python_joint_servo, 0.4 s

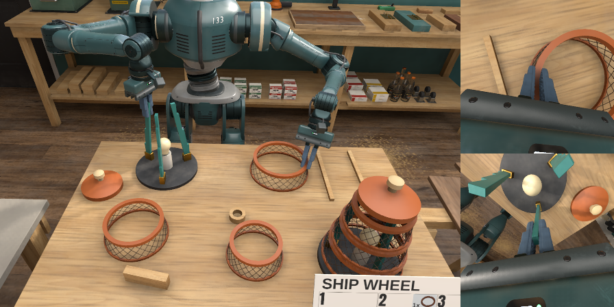R joints 98 41 -88 110 -82 96 10, 415 -148 214, -1 -1 -100, 87 -50 0, 7. L joints 14 66 -19 107 -111 63 -3, 476 365 65, 45 -22 -87, -44 -90 1, 9. Torso joints 484. Base. Camera 1286 109 766, -77 1 -63, -1 100 2
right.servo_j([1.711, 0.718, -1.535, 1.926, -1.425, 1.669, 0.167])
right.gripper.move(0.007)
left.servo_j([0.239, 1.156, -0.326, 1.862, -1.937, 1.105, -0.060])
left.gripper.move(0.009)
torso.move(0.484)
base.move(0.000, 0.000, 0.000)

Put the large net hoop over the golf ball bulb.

right.servo_j([1.708, 0.724, -1.532, 1.926, -1.422, 1.664, 0.162])
right.gripper.move(0.025)
left.servo_j([0.322, 1.172, -0.318, 1.914, -1.899, 1.201, -0.025])
left.gripper.move(0.000)
